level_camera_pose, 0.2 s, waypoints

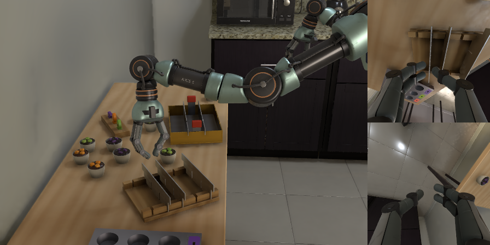R 462 597 1879, -29 96 5, -89 -24 -38, 19, tips 0 -19 146, 12 18 147, -12 17 147. L -103 618 1120, 4 97 -25, 91 7 42, 11, tips 0 15 145, 12 -14 146, -12 -13 146. Base. Camera 756, -1 43 90, 100 2 0
R616649720471596505411476462019t500500500i500500500m500500500 L474654530504597475591507542011t500500500i500500500m500500500 B500500500

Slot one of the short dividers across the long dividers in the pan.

R616649720472596505411476461019i500499500 L476659527504597475591507541010i500501500 B500501500
